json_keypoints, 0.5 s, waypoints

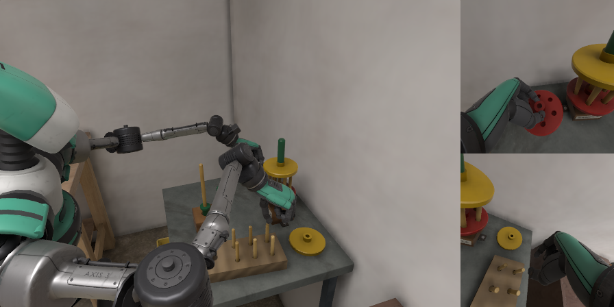R 622 -161 164, 0 -1 -100, 90 -43 1, 14, tips 15 24 124, 15 63 125, 6 43 74, -10 40 66, -21 39 60. L 716 148 119, 7 -42 -91, -99 -17 0, 9, tips 15 -31 124, 15 -66 125, 6 -45 63, -10 -43 56, -22 -42 51. Base. Camera 296 -659 687, 32 81 -48, 92 -39 -4
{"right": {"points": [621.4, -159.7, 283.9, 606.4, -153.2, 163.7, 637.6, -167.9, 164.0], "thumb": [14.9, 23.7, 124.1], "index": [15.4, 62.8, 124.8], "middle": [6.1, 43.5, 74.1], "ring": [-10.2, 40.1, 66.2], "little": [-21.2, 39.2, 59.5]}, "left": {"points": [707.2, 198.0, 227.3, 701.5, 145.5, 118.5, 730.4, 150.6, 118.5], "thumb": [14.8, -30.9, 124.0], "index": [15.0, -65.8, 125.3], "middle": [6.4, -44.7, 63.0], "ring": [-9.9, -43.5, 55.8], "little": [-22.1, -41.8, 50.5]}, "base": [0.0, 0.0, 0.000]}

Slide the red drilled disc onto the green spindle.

{"right": {"points": [621.1, -159.8, 284.1, 609.1, -154.6, 164.0, 634.4, -166.6, 164.2], "thumb": [15.1, 28.9, 124.2], "index": [15.3, 64.4, 125.5], "middle": [6.2, 43.8, 74.7], "ring": [-10.6, 40.0, 66.1], "little": [-21.4, 39.5, 59.7]}, "left": {"points": [590.1, 175.2, 363.1, 565.0, 130.4, 254.2, 584.0, 124.2, 254.2], "thumb": [16.7, -46.7, 119.1], "index": [17.4, -49.9, 120.4], "middle": [6.4, -44.8, 63.7], "ring": [-9.9, -43.6, 55.6], "little": [-21.8, -41.8, 50.5]}, "base": [-0.1, 0.1, 0.000]}
